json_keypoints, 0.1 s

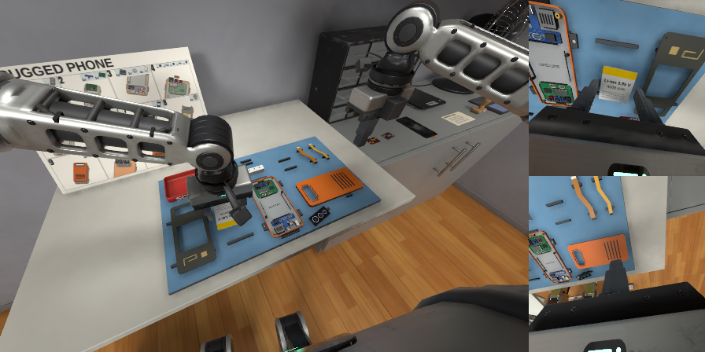R 408 -328 141, 0 0 -100, 16 -99 0, 0. L 368 2 38, 12 2 -99, -7 100 1, 63. Base. Head -15 47. Camera 117 -20 410, 65 -17 -74, -26 -97 0
{"right": {"points": [408.2, -328.3, 260.6, 406.5, -318.5, 140.6, 409.6, -338.2, 140.6]}, "left": {"points": [352.9, -0.2, 156.7, 364.8, 44.0, 38.2, 370.3, -39.1, 37.0]}, "base": [0.0, 0.0, 0.000], "head": [-0.260, 0.828]}

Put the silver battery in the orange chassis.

{"right": {"points": [408.1, -328.3, 260.5, 406.4, -318.3, 140.6, 409.6, -338.2, 140.5]}, "left": {"points": [353.8, -0.4, 147.7, 365.8, 43.7, 29.2, 371.3, -39.3, 28.0]}, "base": [-0.1, -0.1, 0.000], "head": [-0.262, 0.828]}
